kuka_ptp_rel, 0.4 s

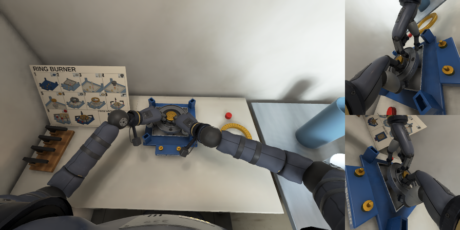R joints 39 32 -77 107 7 -43 39, 485 8 59, 29 11 -95, 65 70 28, 24, tips 15 33 124, 23 73 126, 6 71 126, -10 42 56, -22 42 51. L joints 8 27 -23 105 50 -52 -37, 500 111 59, 27 -14 -95, -52 81 -27, 23, tips 16 -28 124, 24 -67 126, 9 -66 126, -10 -43 56, -22 -41 51. Torso joints 791. Base. Head 6 54. Camera 123 7 673, 58 6 -81, 10 -100 0

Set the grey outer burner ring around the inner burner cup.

R: PTP_REL {A1 -0.32, A2 -0.06, A3 0.19, A4 -0.12, A5 -0.46, A6 0.26, A7 0.24}
R: GRIP(36.8)
R: SET_thumb({thumb_x -0.9, thumb_y -12.0, thumb_z 0.4})
R: SET_index({index_x 0.0, index_y 7.2, index_z -1.5})
R: SET_middle({middle_x 0.2, middle_y 7.2, middle_z -0.5})
R: SET_ring({ring_x 0.2, ring_y -0.5, ring_z 1.7})
R: SET_little({little_x -0.3, little_y -1.0, little_z 1.0})
L: PTP_REL {A1 0.04, A2 -0.04, A3 -0.01, A4 -0.01, A5 -0.01, A6 -0.05, A7 0.03}
L: GRIP(37.3)
L: SET_thumb({thumb_x 0.0, thumb_y 9.2, thumb_z 0.2})
L: SET_index({index_x 0.2, index_y -11.1, index_z 0.2})
L: SET_middle({middle_x 0.0, middle_y -9.9, middle_z 0.4})
L: SET_ring({ring_x 0.3, ring_y 0.5, ring_z 1.7})
L: SET_little({little_x -0.5, little_y 0.8, little_z 1.2})
